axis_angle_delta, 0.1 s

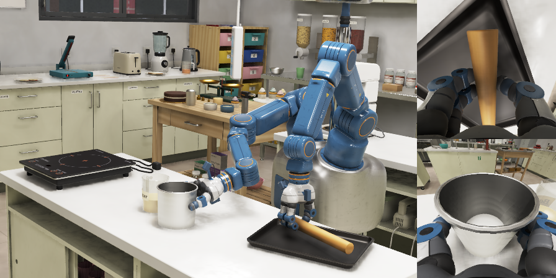R 660 214 73, 95 2 -32, 2 -100 0, 100, tips 0 -63 117, 15 62 118, -15 58 118. L 394 428 48, -1 7 -100, -99 -17 0, 25, tips 0 24 115, 15 -24 117, -15 -24 117. Camera 1317 1858 650, -39 -89 -21, -92 39 4

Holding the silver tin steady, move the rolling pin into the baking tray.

right position: 0.0 0.0 0.0; gripper: 8.6; thumb: 0.0 1.5 0.2; index: -0.1 -1.3 0.2; middle: 0.0 -1.2 0.1
left position: 0.0 0.1 -1.5; rotation: 0.62 -0.29 0.73 0.7; gripper: 1.0; thumb: 0.0 -1.5 -0.9; index: 0.0 1.4 -0.6; middle: 0.0 1.3 -0.7
